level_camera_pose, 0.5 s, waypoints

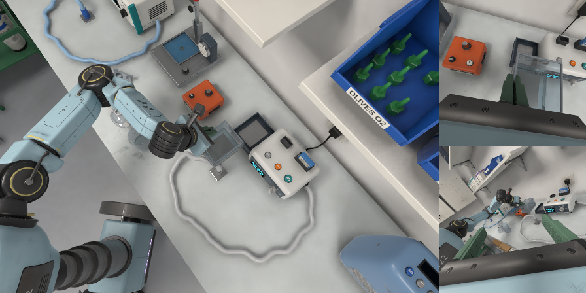R -79 602 -237, 10 7 99, 95 29 -11, 110. L 1 757 285, 52 76 39, 61 0 -79, 3. Camera 939, 3 95 30, 100 -4 0
R480651191510507599595529489110 L500689321552576539561500421003

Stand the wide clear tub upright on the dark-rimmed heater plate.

L520694336546579541562505421000
